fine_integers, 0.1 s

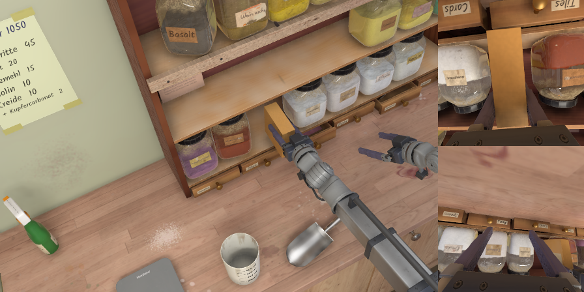R 694 -190 74, 87 0 -50, 0 100 0, 80. L 888 19 163, 96 -25 -13, 25 97 0, 42. Camera 201 598 1184, 56 -30 -77, -59 -79 -13
69418,-19009,7423,6,20957,25,8000,88825,1944,16275,2100,16906,-1884,4177

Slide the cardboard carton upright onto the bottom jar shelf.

69389,-19007,7435,6,20940,21,8000,93070,932,16357,1878,16931,-1688,3907
